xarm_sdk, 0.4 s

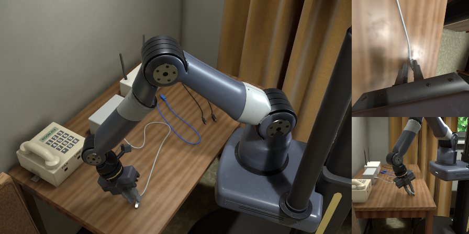R 399 211 801, -44 -6 -90, -89 -13 44, 16. Camera 64 867 1842, 22 -69 -69, -95 -32 2
arm.set_servo_cartesian([398.7, 210.9, 801.3, 153.9, 0.1, -81.8])
arm.set_gripper_position(123)

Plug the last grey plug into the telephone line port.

arm.set_servo_cartesian([387.2, 209.2, 797.1, 157.8, 0.0, -81.8])
arm.set_gripper_position(122)
